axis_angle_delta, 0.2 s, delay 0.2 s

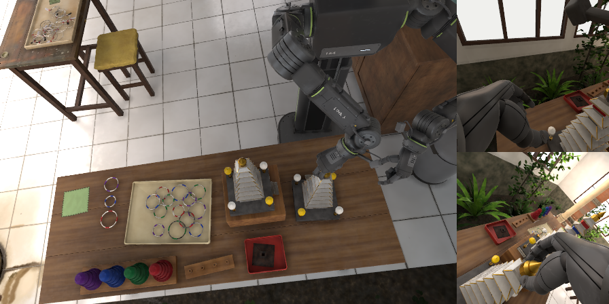R 552 -119 1127, 0 -1 -100, 37 -93 0, 22, tips 13 21 104, 20 56 105, 5 56 105, -8 36 47, -18 35 43. L 558 45 1114, 2 -64 -77, -100 -3 0, 28, tips 12 -11 104, 12 -67 105, 5 -36 62, -8 -34 55, -18 -33 50. Base. Camera 892 -303 2073, -41 -13 -90, -1 99 -14

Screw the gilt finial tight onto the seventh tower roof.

right position: 0.0 0.1 -0.1; rotation: 0.01 0.01 1.00 43.4; gripper: 3.1; thumb: 0.0 -0.4 0.0; index: 0.0 0.4 0.0; middle: 0.0 0.5 0.0; ring: 0.0 -0.1 0.0; little: 0.0 0.0 0.2
left position: 0.0 0.1 0.0; rotation: 0.38 -0.20 0.90 0.1; thumb: 0.0 0.0 0.0; index: 0.0 -0.1 0.0; middle: 0.0 -0.1 -0.1; ring: 0.0 0.0 0.0; little: 0.0 0.0 0.0
base: 0.0 0.0 0.0
